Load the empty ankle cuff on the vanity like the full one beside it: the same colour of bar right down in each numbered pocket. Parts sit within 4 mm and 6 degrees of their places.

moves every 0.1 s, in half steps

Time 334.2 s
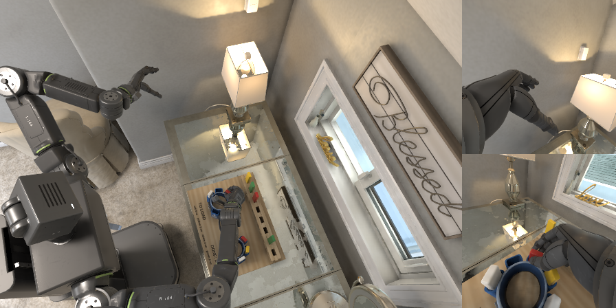C564 R518794341465587536572500570007t513529605i520549605m505548606r492535547l482535542e503723242 L450714417571562533519529406081t513510603i518411604m503410605r489410602l476412586e349690393

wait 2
Li501500500r500507501l500501501
Lm501500500r500532497l501517506
Li502500500m502500500r501553476l505544499
Lr502547460l506553476
Lr501525458l504537460
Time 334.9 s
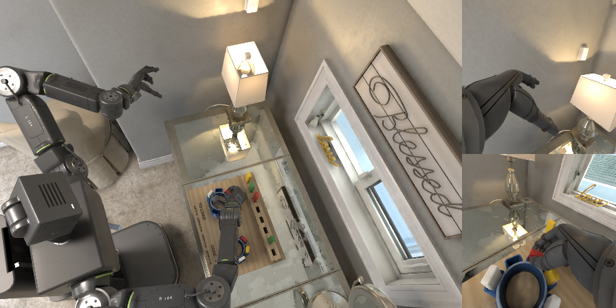C564 R518794341465587536572500570007t513529605i520549605m505548606r492535547l482535542e503723243 L450714417571562533519529406081t513510603i519411604m505410605r491461582l481454585e349690393

Lr501505475l501513466
Lr500500492l500499485
Lr501500498l500499496
Rt501507498i499496499m500496499 Lt500495501i500508501m500506500r500500498l501500498
Rt501500500i500499500m500499500 L500498496t500489501i500514501m500511500e505486496
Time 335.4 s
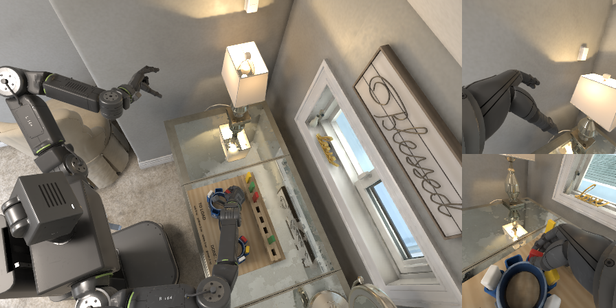C564 R518793341465587536572500570008t513528605i520549606m505549606r492535547l482535542e503723243 L450714417571562533519529406081t513508604i520416605m505413605r492466557l482467551e349690393

R497496496t500499500i500501500m500501500 Lt500489501i500514501m500512500e506478489
R497494496t500499500i500502500m500502500 L501500494t500487500i500511500m500512500l500500499e507472486
R497484496t500499500i500503500m500503500 L501500494t500488500i500511500m500512500e507472486
R496468498t500498500i500503500 L501500494t500488500i500511500m500512500e507472486
R497450496500502500500t500493500i500508500m500509499r500500502l500499503 Lt500487500i500510500m500512500e507472486
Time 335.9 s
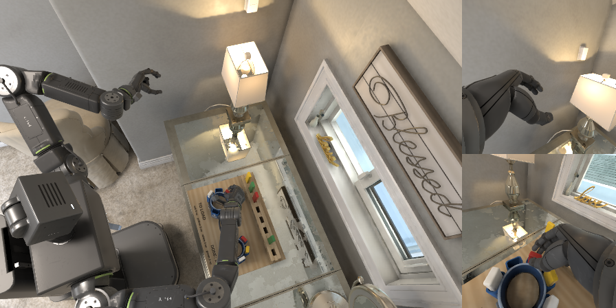C564 R518791341465587536572500570014t513525605i520552606m505552606r492535547l482535542e503722242 L450714417571562533519529406043t513489605i520435606m505433605r491466556l482467550e349685391

R497432494500508500500t500492500i500509500m500510499r500499503 L501498494t500494500i500502500m500502500e508472484
R498416478502514501500m500508499r500499506l501498505 Lt501481496i499508498m500508498r500500498l500500498e509472482
R495406459502518501500r500499505l500499502 L501498494t500499500i500502500m500503500r500500499l501500500e509474482
R496408430504522502500r500500503 L501498494t500494499i500506499m500505499e511474483
R496420401504526502500r500500502l500500501 L501498494t501483495i499510498m500511497r500499498l500500499e510474485
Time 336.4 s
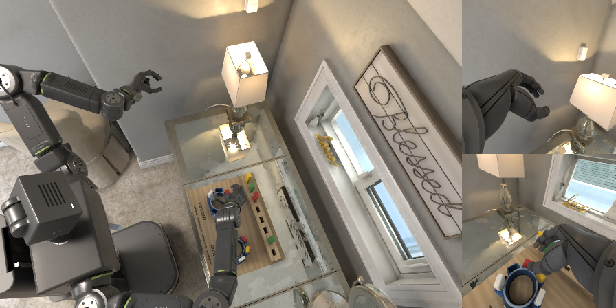C564 R518774334469586540579500561030t513518605i520561606m505561605r492534553l481533547e502713234 L451714417571562533519529406024t513478604i520442605m505440604r492466555l483467550e350680387

R497436381504528502500r500500502 L503498495t500503501i500498501m500500501r500500501l500500501e511478488
R497448369504528502500 L503500495i501495501m500497501
R497454365504526502500l500500501 Ll500500501
R496456362504526502500r500500501l500500501 L500500496
R496458362504526502500l500500501 L500500496
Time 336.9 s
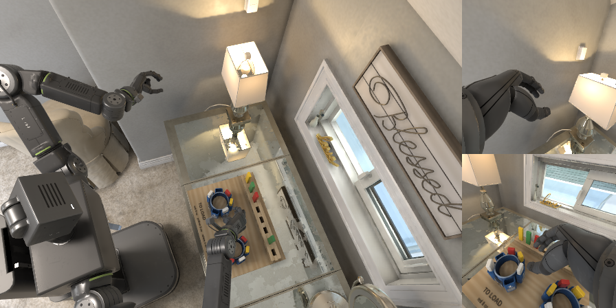C564 R518765312476585547588499547030t513518605i520561606m505561605r492534555l482533548e495710208 L451714416571562533519529406029t513481605i520440605m505439605r492466556l482467550e352678386

R496460362504528502500l501500502 L500500496
R496460362504528502500 L502498496
R496460362503528504500 L502498496
R495460368503526504500 L502500496
R496462376503524504500 L500500496
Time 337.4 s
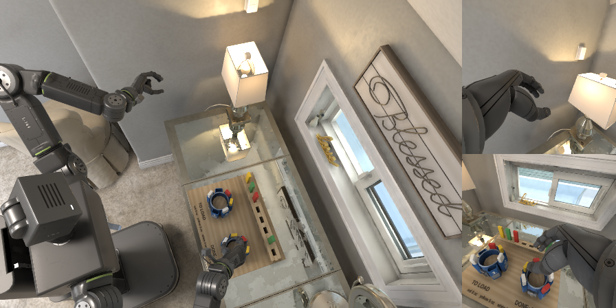C564 R518755283486583554596499527030t513518605i520561606m505561605r492534556l482533550e478716183 L452714415571562533519529406030t513481605i520439605m505439605r492466556l482467550e353677386

R495466389502520501500 L500500496
R496472405502518501500
R497480428502514501500 L501500498
R497488458
hold
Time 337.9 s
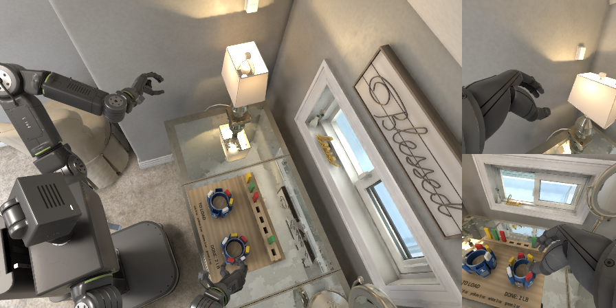C564 R518751267491582557599499517030t513518605i520561606m505561605r492534556l482533550e464724172 L453714415571562533519529406030t513481605i520439605m505439605r492466556l482467550e353677386

hold
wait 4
L496498498
R498500499
L494498499
hold
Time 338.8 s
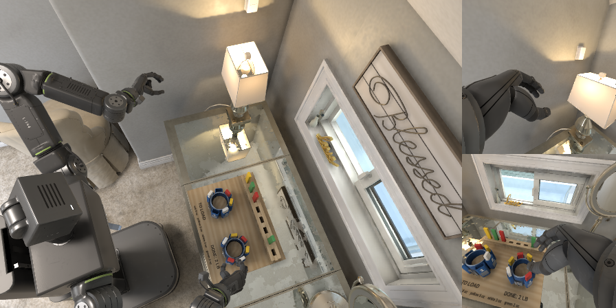C564 R518751267491582557599500517030t513518605i520561606m505561605r492534556l482533550e464725171 L453714415571562533519529406030t513481605i520439605m505439605r492466556l482467550e353677386

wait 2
R498498499
hold
L498500504
L496506512495500502500e494516511
L491514525491500504500e488536523
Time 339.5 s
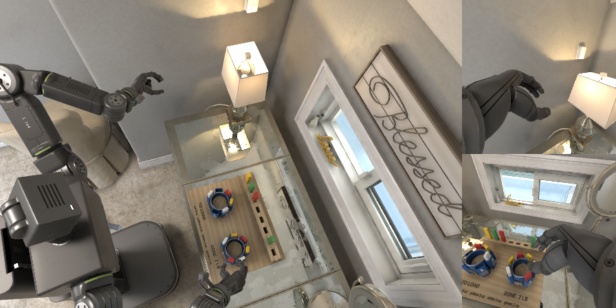C564 R518751267491582557599500517030t513518605i520561606m505561605r492534556l482533550e464725171 L452715416571563532519528406030t513481605i520439605m505439605r492466556l482467550e353677386

L488526539486502506500e479562539
L491544552480506508500e479586552
L497562557474510511500e483612563
L512584554467518515500e497636571
L533604540466530518500e514656573
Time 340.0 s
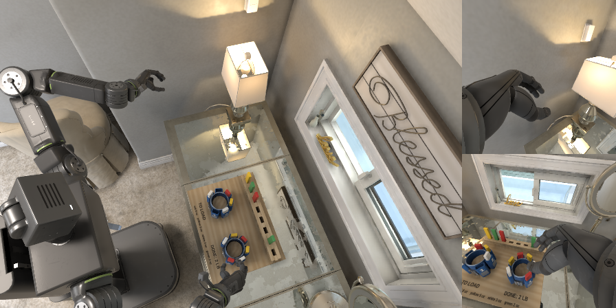C564 R518751267491582557599500517030t513518605i520561606m505561605r492534556l482533550e464725171 L452726425568572517511513401030t513481605i520439605m505439605r492466556l482467550e349695396

L560620518466544518500e541672572
L591632487467558519500e574674566
L623632452472572519500e603672557
L649624414480584517500e634658541
L665606379489592512500e654638525
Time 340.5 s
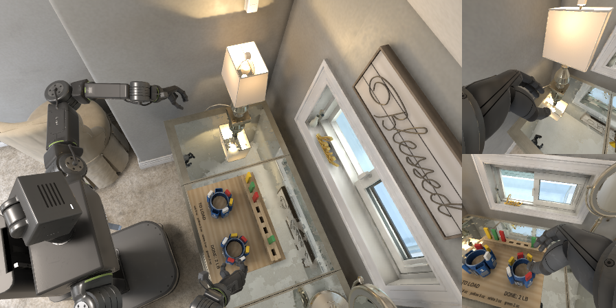C564 R518751267491582557599500517030t513518605i520561606m505561605r492534556l482533550e464725171 L472752418555579474468491406030t513481605i520439605m505439605r492466556l482467550e363729409

L671584348498598508500e673614507
L667562326506600505500e678588492
L653542316513596500500e674562479
L633524317517590498500e663540469
L610510330519580494500e644522463
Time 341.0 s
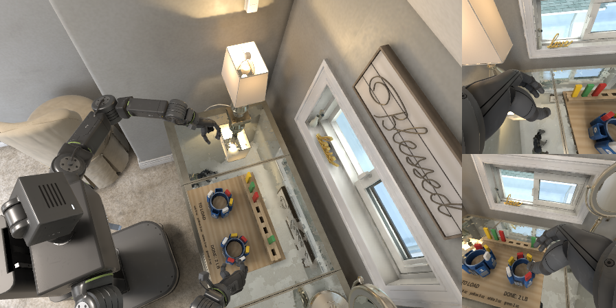C564 R518751267491582557599500517030t513518605i520561606m505561605r492534556l482533550e463725171 L500763388528583451420492440030t513481605i520439605m505439605r492466556l482467550e397746408

L585502352517566493500e619510463
L559498384515552492500e589502468
L537496422510534494500
L518496457506520497500
hold
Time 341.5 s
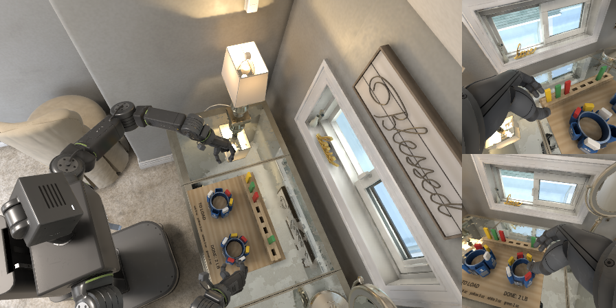C564 R518751267491582557599500517030t513518605i520561606m505561605r492534556l482533550e463725171 L513763365514587452404499471030t513481605i520439605m505439605r492466556l482467550e415747402

hold
hold
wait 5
L521504500
L548512496500498500500
L576522493
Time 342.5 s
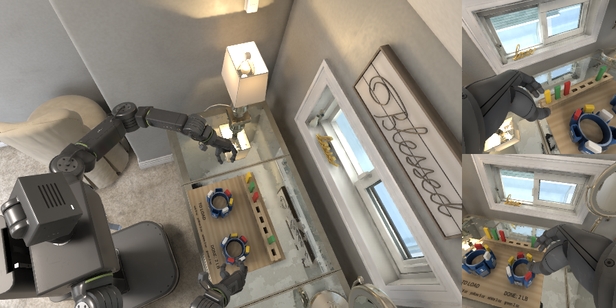C564 R517751267491582557599500517030t513518605i520561606m505561605r492534556l482533550e463725171 L516764365514587452404500472030t513482605i520439605m505439605r492466556l482467550e418747401

L596532490501496498500
L603550489499496497500
L601566488499494497500
L584580490
L563586492
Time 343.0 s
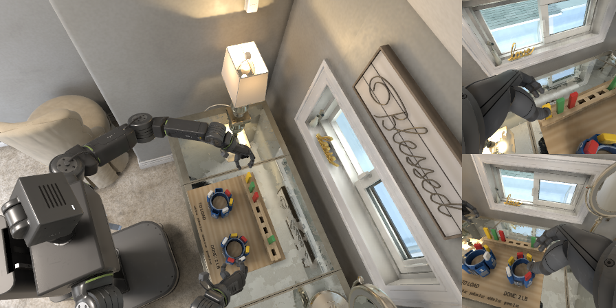C564 R518751267491582557599500517030t513518605i520561606m505561605r492534556l482533550e463725171 L535774363515586452405499470030t513482605i520439605m505439605r492466556l482467550e433750390

L537582495501496498500
L519572499
L506548501
hold
hold
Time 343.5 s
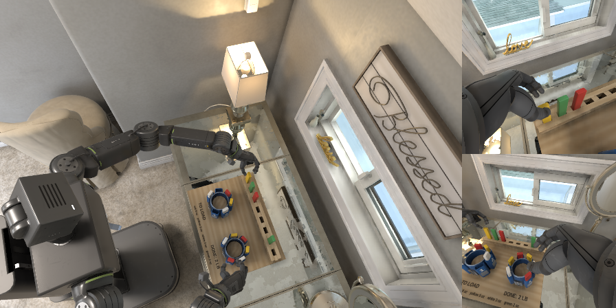C564 R518751267491582557599500517030t513518605i520561606m505561605r492534556l482533550e463725171 L540787362516586452405500468030t513482605i520439605m505439605r492466556l482467550e436754384

hold
hold
hold
L497512501t500493500i500505500m500504500
L498524499502500501500
L496534498i500506500m500504500
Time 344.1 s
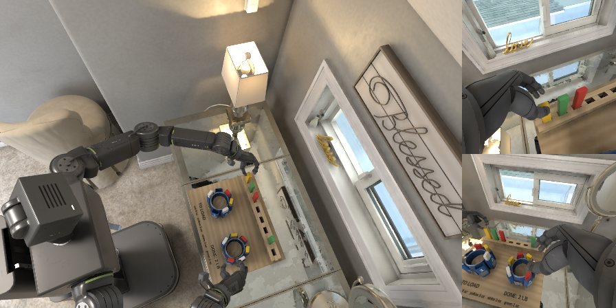C564 R518751267491582557599500517030t513518605i520561606m505561605r492534556l482533550e463725171 L540789362516586452405500468022t513477605i520443605m505442605r492466556l482467550e436754384

L496532498t500495500i500506500m500504500
L496528500t500495500i500506500m500504500
L497520501t500495500i500506500m500504500
L497514501t500495500i500506500m500505500
Lt500500499i499501499m500505500
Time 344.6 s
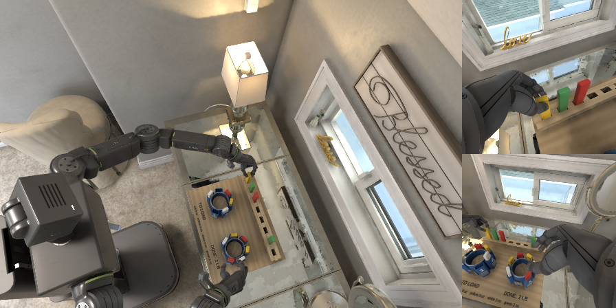C564 R518751267491582557599500517030t513518605i520561606m505561605r492534556l482533550e463725171 L540794362516587453405500468010t513471605i521450606m505448605r492466556l482467550e436756383

Lt500500499i499500499m500505500
Lt500494498i499504499m500501499
Lt501487497i499507499m500502499r500500498l500500498
Lt501483495i499509498m500504498l501500498
Lm500505497r500500497
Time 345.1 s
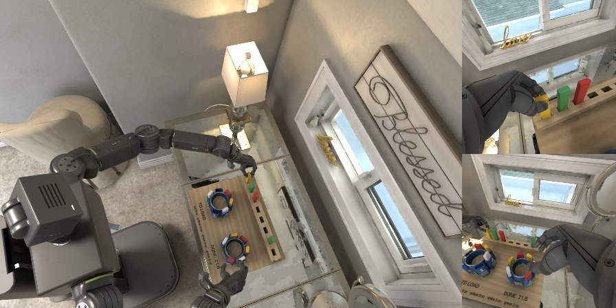C564 R518751267491582557599500517030t513518605i520561606m505561605r492534556l482533550e463725171 L540794362516587453405500468008t513470605i520451606m505449605r492466554l482467549e436756382

Li498510497m499506497l501499498
Lr500500498l501500498
L497496501r500500498
L497480501i498509496r500500498l500500498
L497460501
L497438501501494498500r500500498l500500498
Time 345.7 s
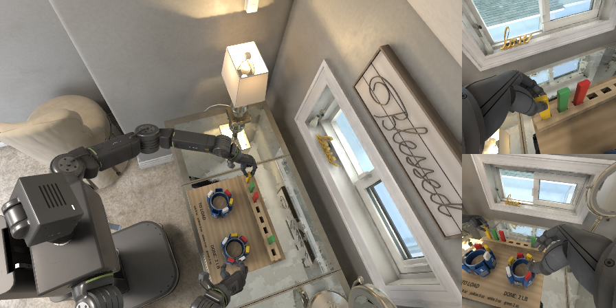C564 R518751267491582557599500517030t513518605i520561606m505561605r492534556l482533550e463725171 L540792362516587453405500468007t512470605i520451606m505449605r492467551l482467545e436756383

L496424500501488498500
L494418499500476500500
L494420499500466500500t503486495r500499498l500499499
L491426495498456499500
L487428495498452499500
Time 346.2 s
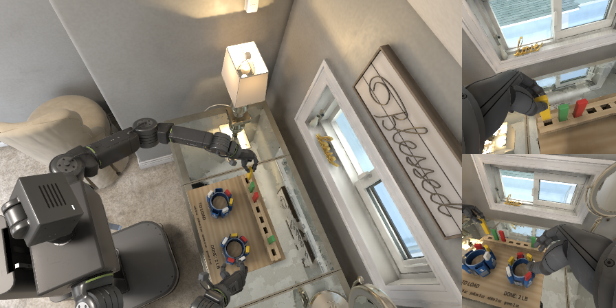C564 R518751267491582557599500517030t513518605i520561606m505561605r492534556l482533550e463725171 L540779362522587456410500456007t512470605i520451606m505449605r492466549l482466544e435750386

L478432491498450499500
L471434487500450500500
L461444479501450498500e503476506
L452452475501450498500e504466509
L444464468500452500500e502456513
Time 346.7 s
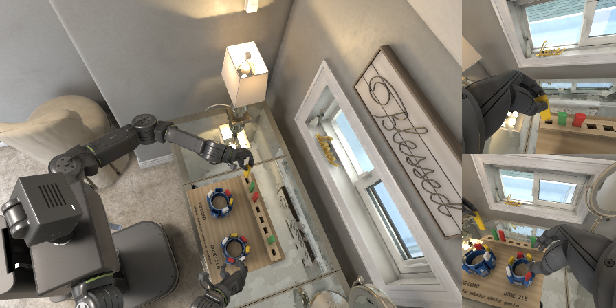C564 R518751267491582557599500517030t513518605i520561606m505561605r492534556l482533550e463725171 L535766359537587467433500426007t513470605i520451606m505449605r492466548l482466544e436746388

L440474464498452499500e507412517
L436486462500452500500e513360514
L435494465499452502500e517318498
L432500471499450502500e522308471
L431500477498448504500e522314446
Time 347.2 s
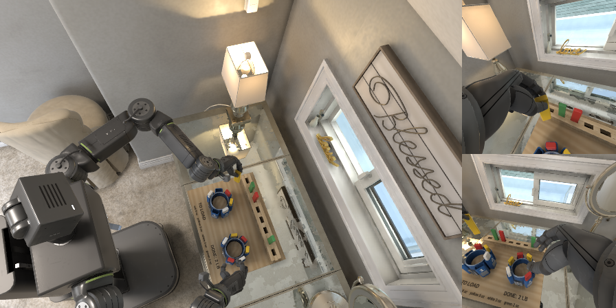C564 R518751267491582557599500517030t513518605i520561606m505561605r492534556l482533550e463725171 L524763351547586480460500408007t513470605i520451606m505449605r492466548l482466544e438721389

L431502477501448503500e525336423
L431502477501448503500e524356407
L433508476501448503500e525382396
L438516476501450503500i498510496m500505498r500499499l500499499e526410394
L451530481501456503500e527444406
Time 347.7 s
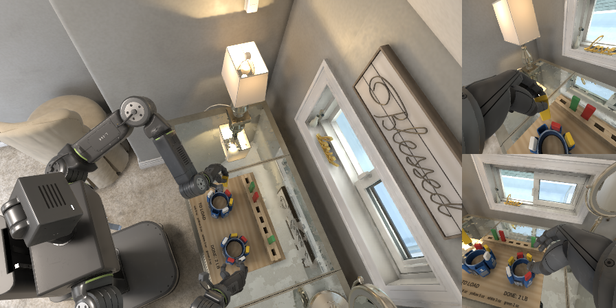C564 R518751267491582557599500517030t513518605i520561606m505561605r492534556l482533550e463725171 L512764346551586496493500400007t513470605i520451606m505449605r492466548l482466543e443693373

L465538489501466503500e526472421
L480532494e521490448
Lr499499500
L496506500500496500500
L495500502
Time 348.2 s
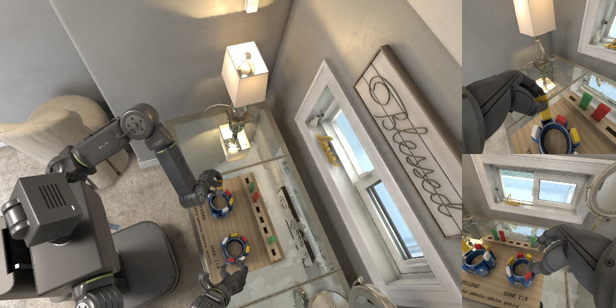C564 R518751267491582557599500517030t513518605i520561606m505561605r492534556l482533550e463725171 L508770344550586504508500400007t513470605i519451605m505449605r491464547l482465543e446689363

hold
hold
L496504498499490502500e507498479
L496508498499484502500e512496464
L496516498500484500500e515500463
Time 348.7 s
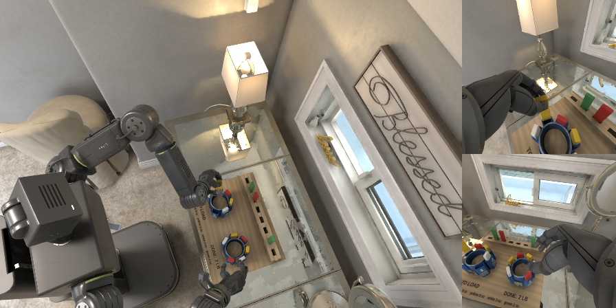C564 R518751267491582557599500517030t513518605i520561606m505561605r492534556l482533550e463725171 L507771344549587506512500401007t513470605i519451605m505449605r491464547l482465543e447689361

L496520498
L497524501
L497526501
L497526501
L497526501
